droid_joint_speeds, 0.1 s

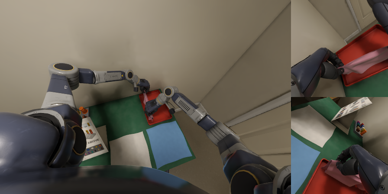R joints 18 44 -73 73 76 -77 -73, 394 36 107, -1 -1 -100, -45 89 0, 0, tips 17 51 120, 22 62 126, 4 58 125, -13 53 122, -28 55 109. L joints 35 79 -116 67 -63 29 136, 568 121 123, 0 0 -100, -53 85 0, 1, tips 16 -41 124, 22 -56 126, 4 -56 126, -12 -49 121, -28 -51 109. Torso joints 686. Base. Head 12 56. Camera 104 16 755, 54 12 -83, 21 -98 0

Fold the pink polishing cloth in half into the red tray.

[0.06, -0.04, -0.02, -0.01, -0.02, -0.01, -0.07, 1.00, 0.000, 0.000, 0.000, 0.000, 0.000, 0.000, 0.000, 0.000, 0.000, 0.000, 0.000, 0.000, 0.000, 0.000, 0.000, -0.08, -0.03, -0.03, -0.04, -0.02, -0.06, 0.05, 1.00, 0.000, 0.000, 0.000, 0.000, 0.000, 0.000, 0.000, 0.000, 0.000, 0.000, 0.000, 0.000, 0.000, 0.000, 0.000, 0.000, 0.000, 0.000, 0.00, 0.00, 0.00]
